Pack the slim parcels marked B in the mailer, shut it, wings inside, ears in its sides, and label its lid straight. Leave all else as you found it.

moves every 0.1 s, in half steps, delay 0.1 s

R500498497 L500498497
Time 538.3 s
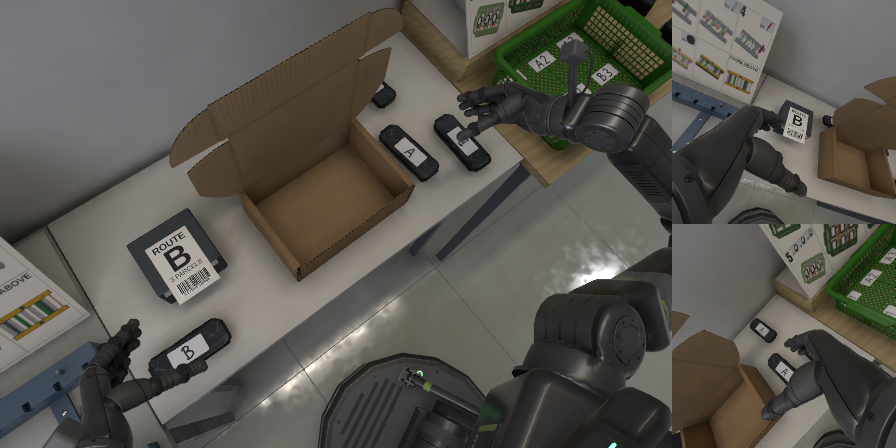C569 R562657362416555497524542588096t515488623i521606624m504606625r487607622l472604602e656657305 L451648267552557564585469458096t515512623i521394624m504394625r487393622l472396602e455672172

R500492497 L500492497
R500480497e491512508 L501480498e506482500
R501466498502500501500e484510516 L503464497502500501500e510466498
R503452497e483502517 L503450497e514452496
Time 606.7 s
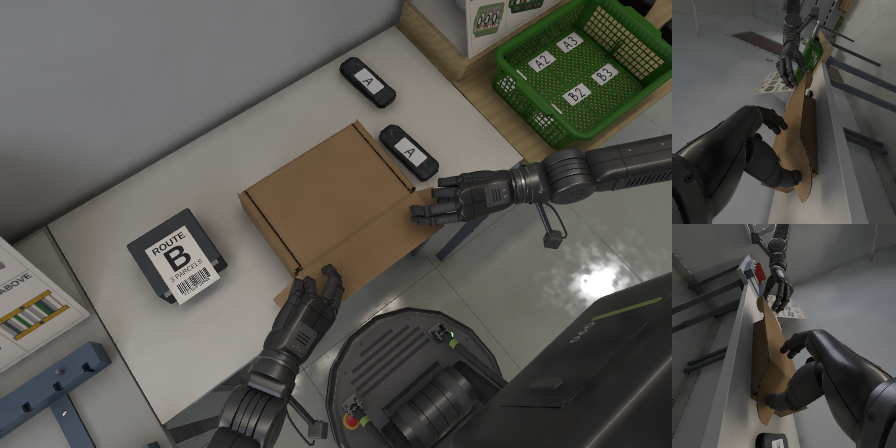C569 R551680330434571525428450451069t515504625i524589625m506588625r490540566l479539560e672630338 L499680292496571571433550446069t514496624i524412625m506411625r490460566l479461560e456618185

R490508493490504523500 L510508507519496485500t502498500
R486508492489502522500t502502500 L513508510516498482500
R483508492490502517500 L515508514512500484500t502498500
R483508489490502513500t502502500 L515508514510500487500
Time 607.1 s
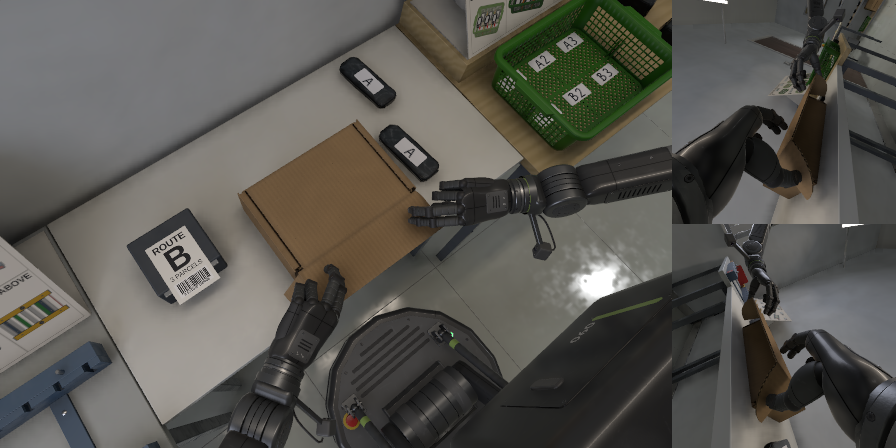C569 R549682329424561523436437456069t515504624i524589625m506588625r490540566l479539560e671634337 L501681293500561579440563451069t514496624i524412625m506411625r490460566l479461560e457623187

R488506493494500508500 L510508510t502497500
R494508498 L505508504502498497500
hold
Lt502499501
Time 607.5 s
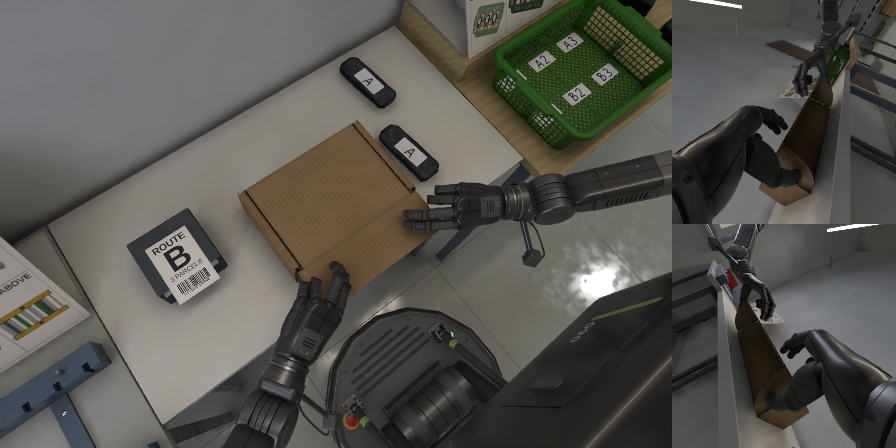C569 R547683327421557521440431459068t516505624i524589625m506588625r490540566l479539560e669638336 L503683295503557582444569454067t515494624i524412625m506411625r490460566l479461560e457627189

Rt501501500
hold
Lt502500500
hold
Lt501500500
R498502503 L499502504t501500500
L498502506
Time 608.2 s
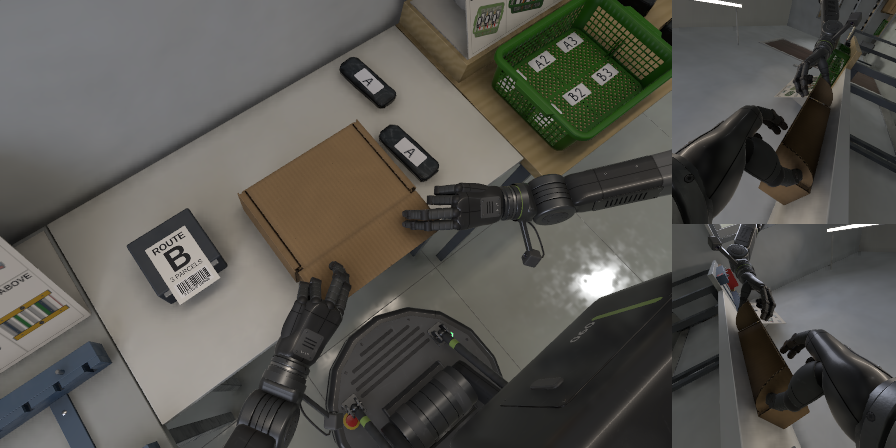C569 R547683327421557521440431459068t516506624i524589625m506588625r490540566l479539560e668638336 L503683295502557582444569454068t516494625i524412625m506411625r490460566l479461560e457627189

Rt500501500
Rt500500501
Rt500500501 Lt500499500
Lt499500500
Rt500501500
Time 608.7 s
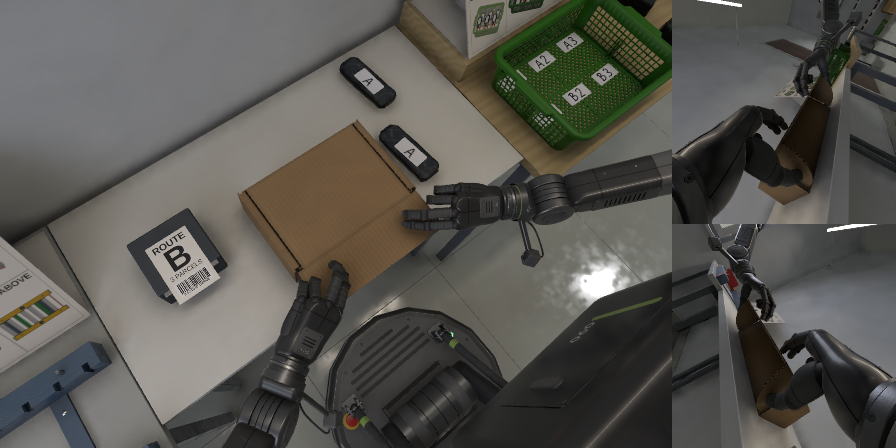C569 R547684328421557521440431459068t515505625i524589625m506588625r490540566l479539560e668638336 L503683295502557582444569454068t516495625i524412625m506411625r490460566l479461560e457627190

R497500500t500503500i499498500m500497500l500501499 L499500502
R497504500t500505500i499496500m500496500r500500498l500501498 L497502500
R499506502t500505500r500500497l501500497 L496506499t500499500
R499508502t500506500i500496500m500497500r500500497l501500497 L497508500
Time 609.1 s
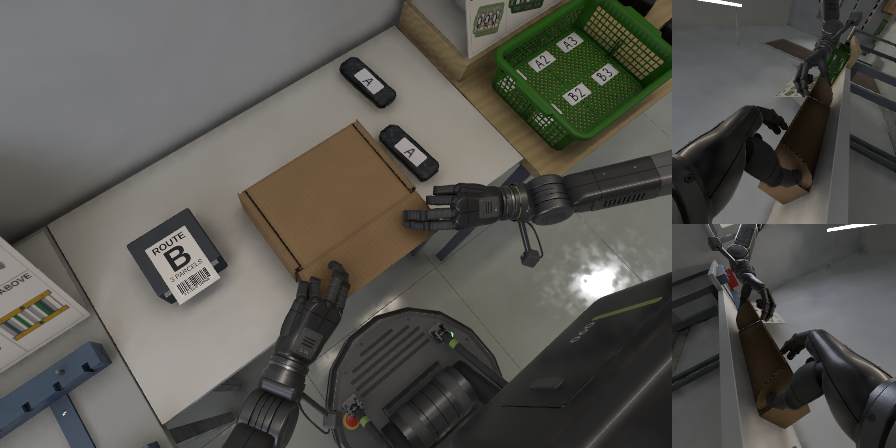C569 R546684328421557521440431459064t515507625i523588625m506585625r490540565l478539558e668639336 L502684295502557582444569454069t515495624i524412625m506411625r490460566l479461560e457627190

R499508502i500495500r500500497 L500508500
R499508502m500498500l500501498 L500508500
R499508502t501502500r500501498l500501498 L502506501t501499500
R497506500t501500500i500496500m501500500 L502504504
